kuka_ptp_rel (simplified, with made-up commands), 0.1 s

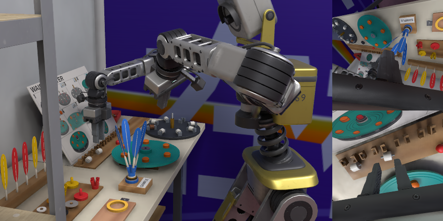R joints 80 47 -89 85 -97 84 68, 500 -262 68, 0 0 -100, -49 -87 0, 25. L joints 128 63 -105 132 -54 59 -164, 310 99 291, 6 -57 -82, 77 55 -33, 0. Torso joints 395. Base. Camera 416 1164 582, -10 -95 -28, -99 11 1

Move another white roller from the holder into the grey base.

R: PTP_REL {A1 -1.01, A2 -0.32, A3 -0.31, A4 -0.59, A5 -0.59, A6 -1.14, A7 0.14}
L: PTP_REL {A1 0.01, A2 0.06, A3 0.00, A4 0.04, A5 0.00, A6 0.01, A7 -0.01}
